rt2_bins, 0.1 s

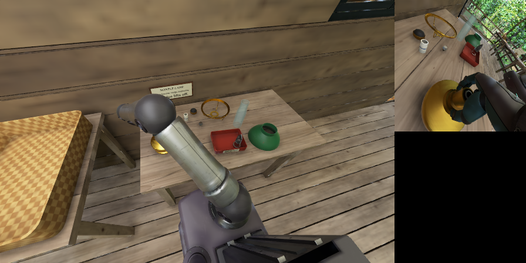R 515 199 107, 0 0 -100, -21 -98 0, 47, tips 15 14 125, 24 76 125, 6 76 125, -10 40 66, -21 39 59. Base. Head -17 52. Camera 14 134 730, 59 -18 -79, -29 -96 0

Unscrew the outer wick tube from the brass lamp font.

0 128 128 127 128 128 129 186 129 141 123 128 121 126 128 122 126 128 128 127 128 128 127 128 128 128 128 128
